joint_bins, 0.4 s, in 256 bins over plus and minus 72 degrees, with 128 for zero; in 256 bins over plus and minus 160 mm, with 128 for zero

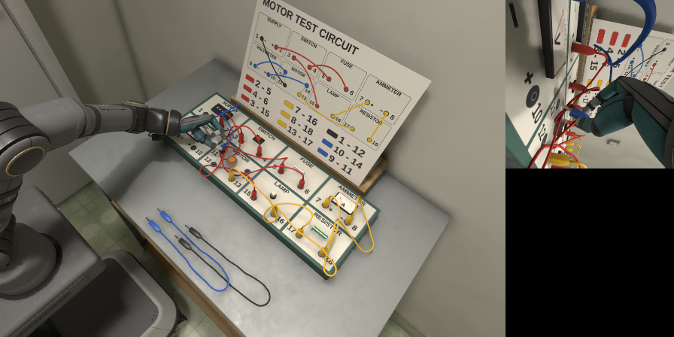R joints 30 30 39 114 -119 63 74, 557 -122 76, 12 -84 -53, 97 0 23, 2, tips 13 28 104, 13 48 105, 5 37 53. Torso joints 427. Base. Camera 219 -493 744, 42 33 -84, 67 -74 4

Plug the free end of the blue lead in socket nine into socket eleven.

124 132 127 119 139 129 107 0 129 130 127 129 126 128 128 128 128 128 128 128 128
